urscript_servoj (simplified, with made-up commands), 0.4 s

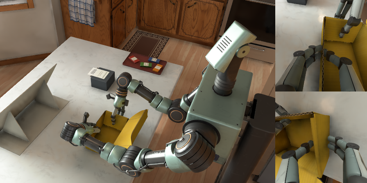R joints 22 -9 90 17 -110 99, 523 -89 956, 0 41 -91, 0 -91 -41, 36, tips 0 -28 145, 12 25 146, -12 25 146. L joints 37 -6 58 44 -94 10, 592 11 967, -5 -75 -66, -100 -2 9, 0, tips 0 10 144, 12 -4 145, -12 -4 146. Torso joints 814. Base. Camera 58 787 2073, 27 -69 -67, -91 -41 4
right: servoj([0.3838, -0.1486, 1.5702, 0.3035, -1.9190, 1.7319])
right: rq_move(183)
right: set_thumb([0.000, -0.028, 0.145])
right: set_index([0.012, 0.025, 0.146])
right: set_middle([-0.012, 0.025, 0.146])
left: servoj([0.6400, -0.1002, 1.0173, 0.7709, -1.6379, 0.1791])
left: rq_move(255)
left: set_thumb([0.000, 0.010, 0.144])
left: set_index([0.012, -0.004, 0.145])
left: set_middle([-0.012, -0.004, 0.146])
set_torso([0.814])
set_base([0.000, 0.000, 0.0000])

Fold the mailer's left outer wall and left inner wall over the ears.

right: servoj([0.3824, -0.1496, 1.5736, 0.3022, -1.9199, 1.7315])
right: rq_move(227)
right: set_thumb([0.000, -0.015, 0.142])
right: set_index([0.012, 0.015, 0.144])
right: set_middle([-0.012, 0.015, 0.144])
left: servoj([0.6401, -0.1001, 1.0162, 0.7717, -1.6379, 0.1806])
left: set_thumb([0.000, -0.011, 0.133])
left: set_index([0.012, 0.011, 0.136])
left: set_middle([-0.012, 0.015, 0.135])
set_base([0.000, 0.000, 0.0001])
